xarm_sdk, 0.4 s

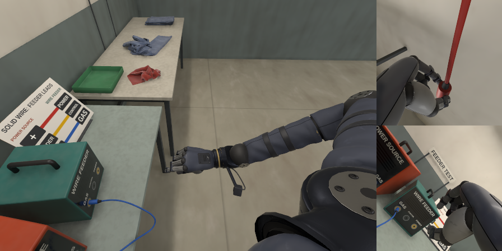R 402 -160 266, 50 55 -67, 10 73 68, 22, tips 15 21 124, 15 73 126, 6 43 74, -10 40 66, -21 39 59. L 175 661 1159, -1 68 73, -100 -2 0, 10, tips 18 -30 124, 18 -64 125, 7 -45 63, -10 -43 56, -22 -41 51. Base. Head -31 46. Camera 119 -42 793, 60 -36 -72, -52 -85 0
right.set_servo_cartesian([401.8, -160.2, 266.0, 134.6, 18.1, 154.8])
right.set_gripper_position(198)
right.move_thumb(15.2, 20.9, 124.2)
right.move_index(15.4, 73.0, 125.5)
right.move_middle(6.2, 43.3, 73.8)
right.move_ring(-9.9, 40.3, 66.2)
right.move_little(-21.0, 39.3, 59.2)
left.set_servo_cartesian([174.6, 661.0, 1159.3, 0.0, 42.9, 91.0])
left.set_gripper_position(85)
left.move_thumb(17.8, -29.6, 123.9)
left.move_index(18.0, -63.7, 125.2)
left.move_middle(6.8, -44.8, 62.9)
left.move_ring(-10.1, -43.3, 55.7)
left.move_little(-21.8, -41.3, 51.0)
base.move(0.0, 0.0, 0.0)
head.move(-31.5, 45.7)

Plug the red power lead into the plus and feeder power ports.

right.set_servo_cartesian([403.8, -156.8, 265.8, 134.6, 18.1, 155.3])
right.set_gripper_position(199)
right.move_thumb(15.3, 21.4, 124.4)
right.move_index(15.4, 72.8, 125.7)
right.move_middle(6.2, 43.6, 73.4)
right.move_ring(-9.9, 40.4, 66.0)
right.move_little(-20.8, 39.2, 59.2)
left.set_servo_cartesian([180.3, 659.2, 1160.4, 0.0, 42.8, 91.0])
left.set_gripper_position(0)
left.move_thumb(19.6, -57.6, 112.9)
left.move_index(20.1, -36.4, 113.2)
left.move_middle(6.8, -44.3, 62.9)
left.move_ring(-10.2, -43.6, 55.4)
left.move_little(-21.4, -41.3, 51.0)
base.move(-1.0, 0.0, 0.8)
